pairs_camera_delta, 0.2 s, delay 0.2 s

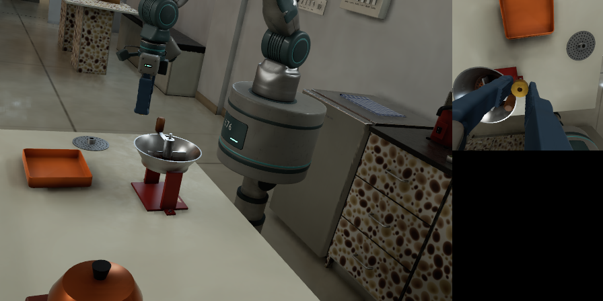R -218 -113 1226, -21 91 35, -6 -37 93, 28. Camera 580, 22 -91 -35

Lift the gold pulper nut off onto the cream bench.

position x=-50 y=+68 z=+59 rotation rx=-5.2 ry=+22.3 rz=+9.2 grip=-28
